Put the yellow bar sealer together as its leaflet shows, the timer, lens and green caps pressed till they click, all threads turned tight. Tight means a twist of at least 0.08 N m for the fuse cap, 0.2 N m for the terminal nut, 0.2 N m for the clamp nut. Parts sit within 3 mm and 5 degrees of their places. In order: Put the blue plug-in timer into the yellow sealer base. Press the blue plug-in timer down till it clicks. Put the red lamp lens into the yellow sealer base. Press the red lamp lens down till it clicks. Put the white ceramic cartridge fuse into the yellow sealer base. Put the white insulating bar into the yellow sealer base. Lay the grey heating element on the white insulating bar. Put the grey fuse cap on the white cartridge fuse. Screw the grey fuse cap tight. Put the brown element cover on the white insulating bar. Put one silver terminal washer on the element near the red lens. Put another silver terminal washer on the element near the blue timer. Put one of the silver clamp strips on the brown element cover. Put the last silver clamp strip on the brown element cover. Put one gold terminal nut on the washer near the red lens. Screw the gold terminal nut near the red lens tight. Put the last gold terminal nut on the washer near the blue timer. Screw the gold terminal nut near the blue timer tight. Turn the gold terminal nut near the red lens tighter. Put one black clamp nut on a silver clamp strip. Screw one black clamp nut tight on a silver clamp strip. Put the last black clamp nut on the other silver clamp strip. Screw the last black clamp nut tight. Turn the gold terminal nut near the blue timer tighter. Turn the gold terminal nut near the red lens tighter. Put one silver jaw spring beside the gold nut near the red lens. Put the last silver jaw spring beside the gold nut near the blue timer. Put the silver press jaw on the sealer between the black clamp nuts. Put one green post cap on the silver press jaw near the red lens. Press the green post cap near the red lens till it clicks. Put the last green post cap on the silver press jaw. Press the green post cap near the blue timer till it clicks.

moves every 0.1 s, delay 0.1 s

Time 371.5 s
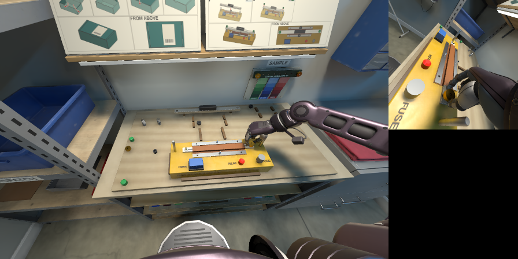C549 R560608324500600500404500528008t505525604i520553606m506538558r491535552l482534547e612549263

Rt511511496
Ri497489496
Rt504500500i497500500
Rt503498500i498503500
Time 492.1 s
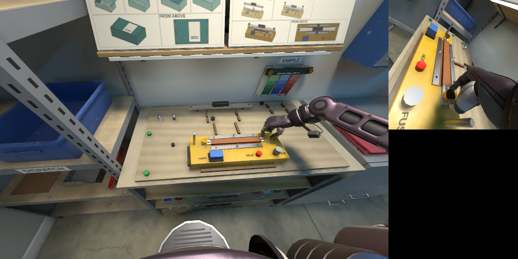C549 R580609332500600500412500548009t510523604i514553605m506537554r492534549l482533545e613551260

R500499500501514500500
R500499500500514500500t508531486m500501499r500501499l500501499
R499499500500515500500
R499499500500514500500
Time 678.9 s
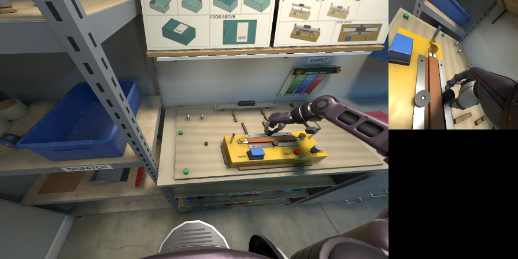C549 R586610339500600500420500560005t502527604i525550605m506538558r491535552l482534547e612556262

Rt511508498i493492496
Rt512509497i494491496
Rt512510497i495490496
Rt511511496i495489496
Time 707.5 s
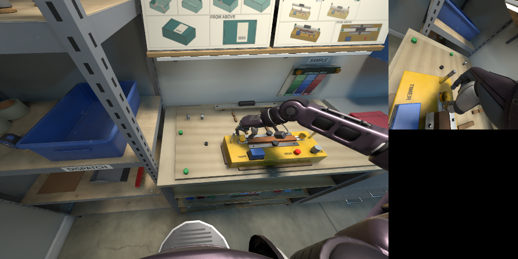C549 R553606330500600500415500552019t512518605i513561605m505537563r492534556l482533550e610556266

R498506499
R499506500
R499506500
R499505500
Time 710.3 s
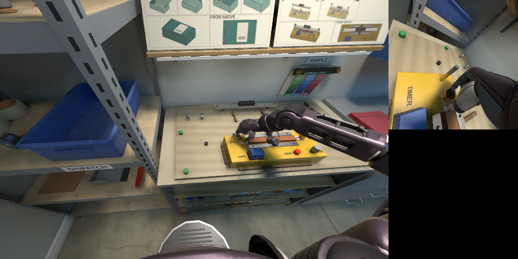C549 R553609331500600500428500569009t511523604i514553605m506537554r492534549l482534544e611557264

R499499500500514500500
R499499500500514500500t508532486l500501499
R499499500500514500500
R499499500500515500500
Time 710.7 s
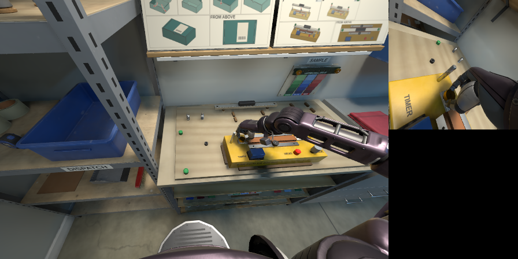C549 R553609330500600500443500582009t508524604i515553605m506538553r492535548l482535543e611557263

R500499500500515500500t511532485i503474487r500501499
R500499500500515500500
R500499500500514500500
R499499500500515500500t513531486r499501500
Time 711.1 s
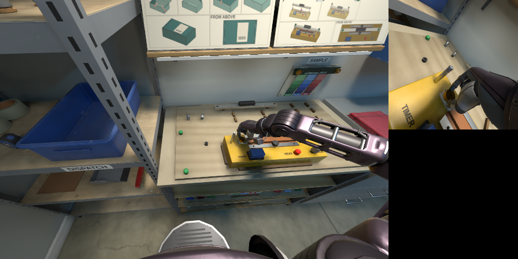C549 R553609331500600500460500592009t507524604i515553605m506538553r492535547l482535543e611557264

R499499500500515499500
R499499499500515499500t515531485
R500499499500515500500t517532485
R500499499500513500500
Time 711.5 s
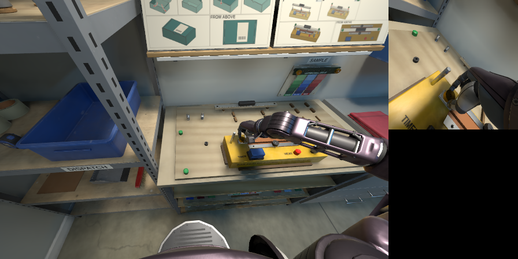C549 R553609331500600500479500598008t505525603i515553605m506538553r491536547l482535543e610558265

R500499499500509500500
R495499498500506500500
R493499499500505500500t513529486
R493499499500504500500
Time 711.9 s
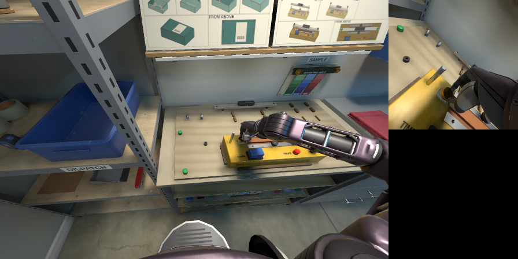C549 R553609331500600500492500600006t510527603i514552604m506538553r491536547l482535543e609559267

R498499499500499500500
Rt515529485i504475488
hold
Rt511528486i504479490
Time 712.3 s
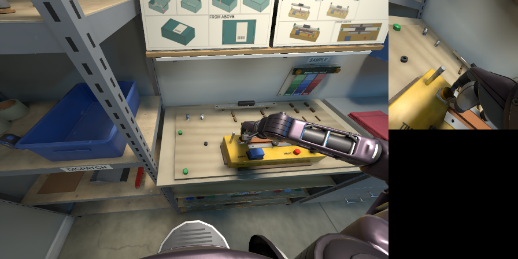C549 R555610331501600500493500600003t514528603i514548603m506538552r491536547l482535543e609559266

hold
hold
R490495500
R490492500t501525488i504479489
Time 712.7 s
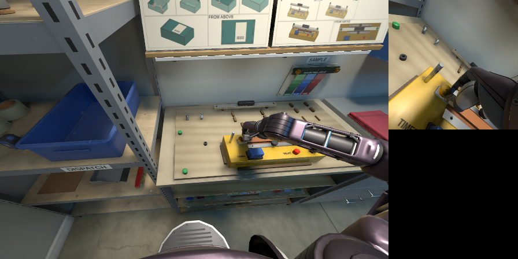C549 R555610331501600500493500600001t515529603i514547603m506538552r491536547l482535543e609559266

R490489500
R490486500t503526488i505477488
R491488498i505478488
R498490498t505517492
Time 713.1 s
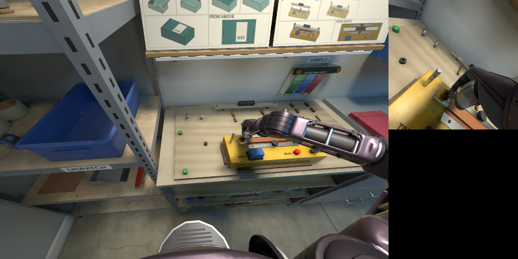C549 R554606331500600501492499600000t511540599i514544603m506538552r491536547l482535543e610558266

R502495499t503490505i499507503m500500502r500499501l500499501
Rt503494505i499504503m500499510r501498508l501498507
Rt503496504i499502502
Rt501501502i500497501
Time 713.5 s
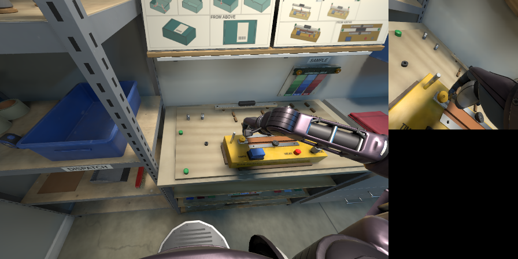C549 R554604331500600501492499600000t512534604i513548605m506536558r492534551l482533547e610557266

Rt500491501i499507500
Rt500483500i499515500
Ri499514499
hold
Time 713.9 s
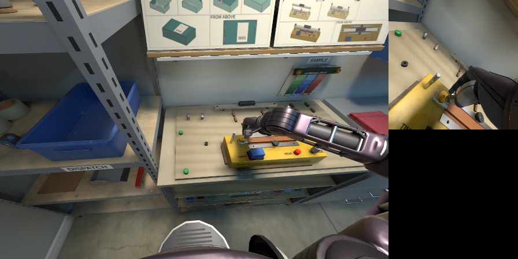C549 R554604331500600500492500600009t512524605i513555606m506537562r492534555l482533550e610557266

hold
hold
hold
hold
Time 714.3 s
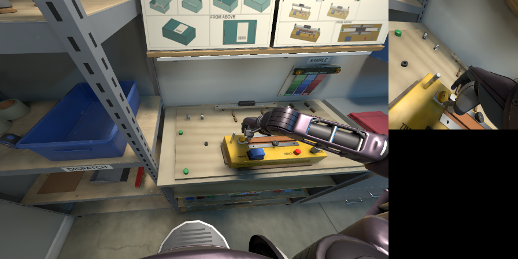C549 R554604331500600500492500600019t512517604i512561605m506537562r492534555l482533550e610557266

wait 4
R499499500500498500500
R499499500500491500500
R499499500500485500500
R499500499501481500500
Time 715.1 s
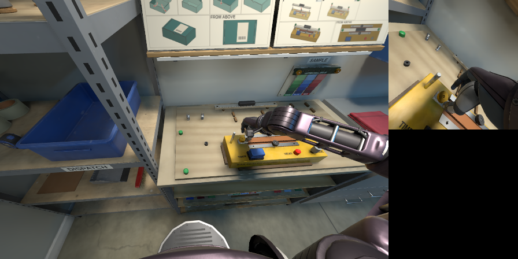C549 R554604331500600500482500598019t512517604i512561605m506537562r492534555l482533550e611557265

R499500499501480500500
R499500499500480500500
R499499500500481500500
R499499500500481500500
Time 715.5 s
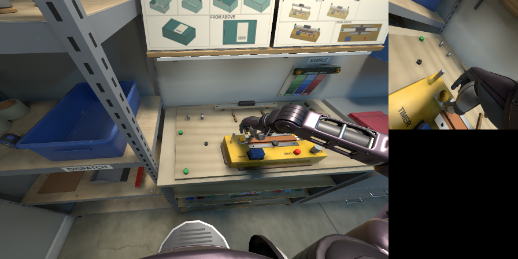C549 R554604331500600501456499590019t512517604i512561605m506537562r492534555l482533550e612556262

R499499500500480500500
R498499499500480500500
R498500499500480499500
R498500499500480499500
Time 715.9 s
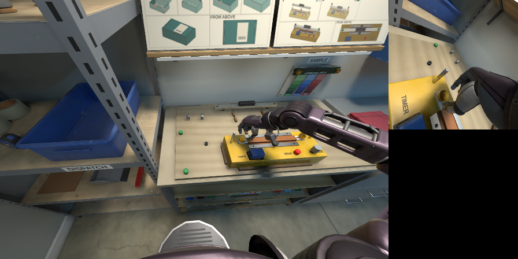C549 R554604331500600501434499575019t512517604i512561605m506537562r492534555l482533550e612556262

R499500500500480500500
R499499500500480500500
R499500499500483500500
R499500499500490500500
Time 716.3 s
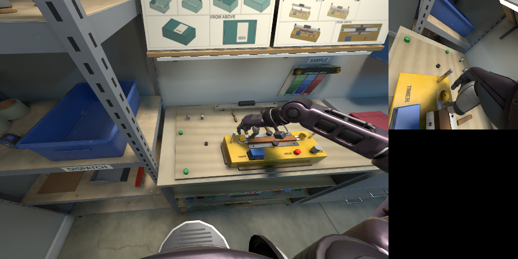C549 R554604331500600501417500555019t512517604i512561605m506537562r492534555l482533550e611557264

R499500499500496500500
hold
hold
R499499500
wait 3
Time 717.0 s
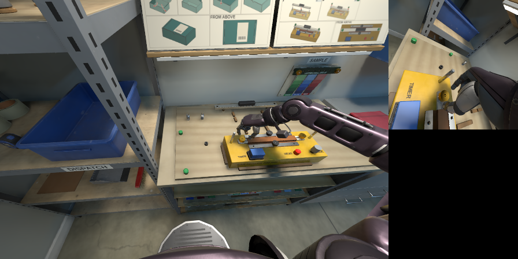C549 R554604331500600500415500552019t512517604i512561605m506537562r492534555l482533550e611557265

R499500499
R498502499
R497505499500500499500
R496506499
R496506499
R497505500
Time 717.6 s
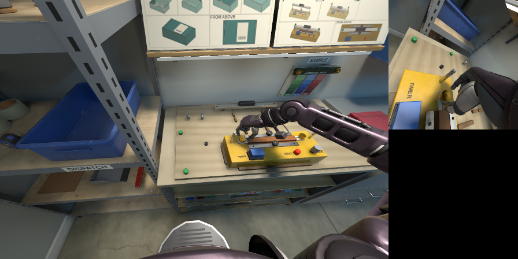C549 R553606330501600500415500552019t512517604i512561605m506537562r492534555l482533550e610558265

R498506500
R499506500
R499506499
R499505499
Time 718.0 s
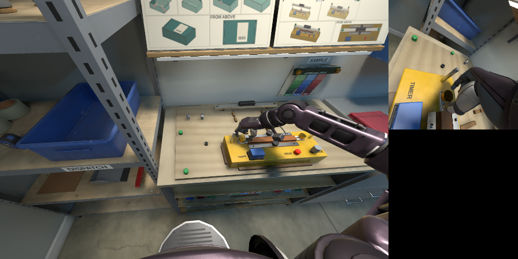C549 R553608331501600500415500552019t512517604i512561605m506537562r492534555l482533550e610558266

R499504499
hold
R499500500
hold
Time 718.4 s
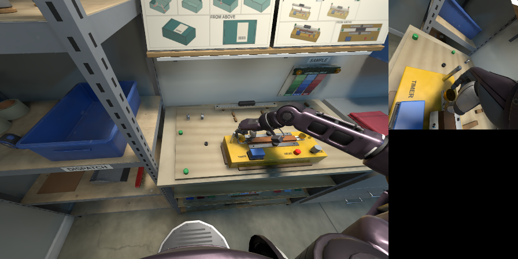C549 R553610330501600500415500552019t512517604i512561605m506537562r492534555l482533550e610559266

hold
R498499500t500505500i500496500
R498498500499500500500
Rt500505500i500496500
Rt501500500i500496500
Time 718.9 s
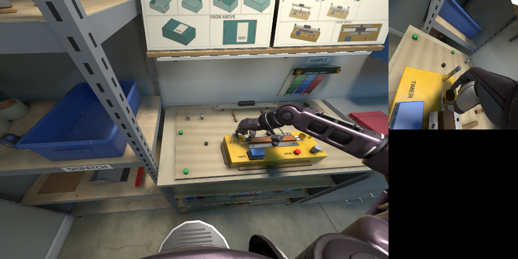C549 R552609331500600499415501552015t512520605i513557605m506537562r492534555l482533550e610559266

Ri500496500
Ri500496500
hold
Rt501514497i502490497m500500499r500500499l500500499
Rt502526492i504479492m500500497r500500497l500500498
Rt503534486i506471485
Rt503532486m500500497l500500498
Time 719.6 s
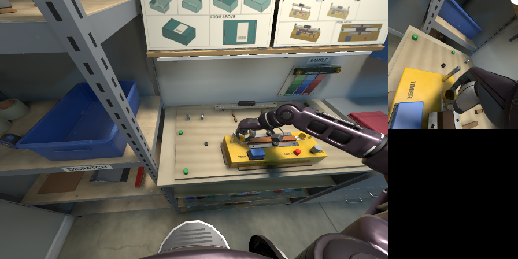C549 R552609331500600500415501552011t514522604i514553605m506537561r492534553l482533549e610559266

Ri505470484m500500497r499500498l501500498
Ri506471485r499500498
Rm500500497r500500498l501500498
hold
Rm500500497r500500498l500500498
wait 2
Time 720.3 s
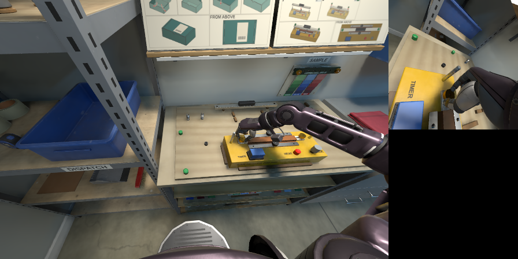C549 R552609331500600499415501552010t514523604i513553605m506537555r492534549l482533545e610559266

R498499499500503500500t502531486m500501498r500501498l500501499
R498499499500508500500
R498499499500512500500
R498499500501514500500
